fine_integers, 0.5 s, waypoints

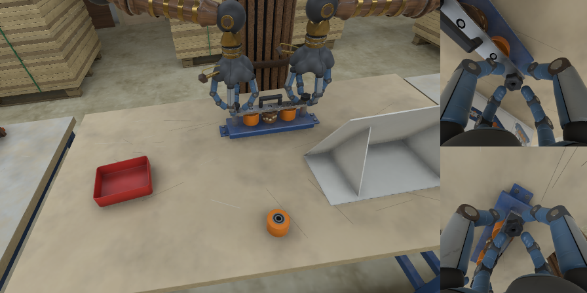R 566 -145 112, 0 0 -100, -99 16 0, 50, tips 0 -35 179, 34 0 178, 0 35 179, -34 0 179. L 532 103 111, 0 1 -100, -97 -22 0, 49, tips 0 34 178, 35 0 179, 0 -35 179, -35 0 179. Base. Camera 1288 -147 612, -72 -6 -69, -1 100 -8
56643,-14522,11191,-20413,23874,4,4957,0,-3465,17884,3388,25,17840,16,3452,17913,-3440,23,17876,53180,10279,11075,-24544,19545,63,4928,0,3433,17845,3459,-34,17885,-35,-3455,17889,-3499,11,17920,0,0,0

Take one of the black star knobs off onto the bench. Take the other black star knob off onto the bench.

56563,-14446,11106,-7850,30415,35,4943,0,-3489,17893,3331,35,17816,10,3438,17917,-3420,23,17894,53194,10272,11156,-13095,28542,20,4924,0,3435,17810,3444,-34,17889,-34,-3440,17893,-3485,12,17924,0,1,0
